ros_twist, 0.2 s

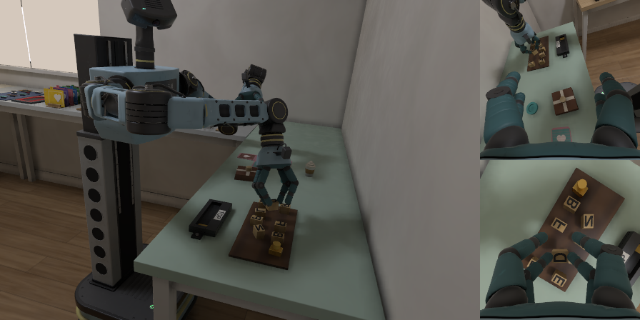R 578 -224 74, 24 -33 -92, -82 -58 0, 34, tips 19 -25 131, 19 25 131, -19 19 132, -19 -20 132. L 396 82 208, 12 -82 -56, -97 3 -26, 112, tips 19 66 131, 19 -66 131, -19 -66 131, -19 66 131. Camera 680 -917 428, -27 90 -35, 95 31 8

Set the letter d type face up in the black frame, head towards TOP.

right_twist: {linear: {x: -0.062, y: 0.012, z: 0.013}, angular: {x: -0.03, y: -0.01, z: 1.24}}
right_gripper: {position: 0.034}
right_thumb: {thumb_x: 0.000, thumb_y: 0.000, thumb_z: 0.000}
right_index: {index_x: 0.000, index_y: 0.000, index_z: 0.000}
right_middle: {middle_x: 0.000, middle_y: 0.000, middle_z: 0.000}
right_ring: {ring_x: 0.000, ring_y: 0.000, ring_z: 0.000}
left_twist: {linear: {x: -0.001, y: -0.002, z: 0.000}, angular: {x: 0.00, y: 0.00, z: 0.00}}
left_gripper: {position: 0.112}
left_thumb: {thumb_x: 0.000, thumb_y: 0.000, thumb_z: 0.000}
left_index: {index_x: 0.000, index_y: 0.000, index_z: 0.000}
left_middle: {middle_x: 0.000, middle_y: 0.000, middle_z: 0.000}
left_ring: {ring_x: 0.000, ring_y: 0.000, ring_z: 0.000}
